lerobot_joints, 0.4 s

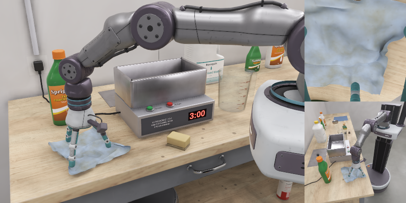R joints -1 80 46 51 -38, 568 12 35, 4 0 -100, 78 63 3, 119, tips 0 -69 123, 59 34 123, -60 34 124. Torso joints 800. Camera 165 571 461, 31 -86 -40, -94 -34 -1
{"j1.pos": -1.2, "j2.pos": 80.3, "j3.pos": 46.1, "j4.pos": 51.1, "j5.pos": -37.5, "grip.pos": 100, "thumb_x.pos": 0.0, "thumb_y.pos": -68.5, "thumb_z.pos": 123.4, "index_x.pos": 59.4, "index_y.pos": 34.3, "index_z.pos": 123.5, "middle_x.pos": -59.6, "middle_y.pos": 34.4, "middle_z.pos": 123.5, "t1.pos": 800.5}

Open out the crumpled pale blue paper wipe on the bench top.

{"j1.pos": -1.2, "j2.pos": 74.9, "j3.pos": 50.1, "j4.pos": 52.3, "j5.pos": -37.5, "grip.pos": 100, "thumb_x.pos": 0.0, "thumb_y.pos": -68.9, "thumb_z.pos": 123.3, "index_x.pos": 59.1, "index_y.pos": 34.5, "index_z.pos": 123.6, "middle_x.pos": -59.3, "middle_y.pos": 34.6, "middle_z.pos": 123.6, "t1.pos": 800.4}
